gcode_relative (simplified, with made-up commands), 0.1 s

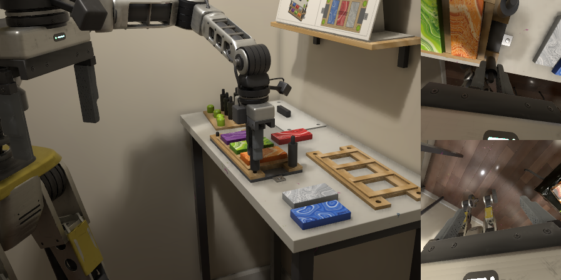R 348 -205 295, 0 0 -100, 0 -100 0, 110. L 437 292 67, 0 0 -100, 64 -77 0, 20. Base. Camera 701 -591 465, -36 86 -37, 93 37 -5

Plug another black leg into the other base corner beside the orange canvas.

T2 G91 G1 X0.0 Y-0.1 Z-2.3 A0.0 B0.0 C0.0 S10.7
